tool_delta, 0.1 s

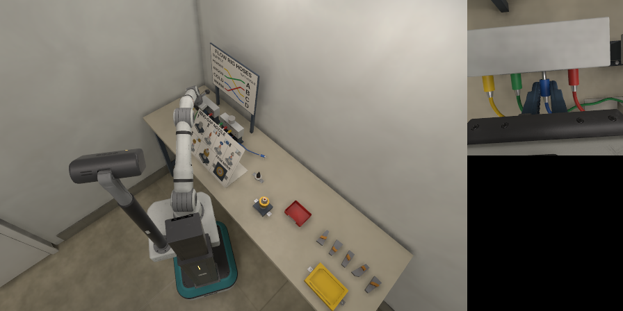R -195 1238 1245, 23 95 21, 66 0 -75, 14. Base. Camera 2195, 1 82 57, 100 -1 0

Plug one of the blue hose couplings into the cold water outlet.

R510500502500500500486 B500500500
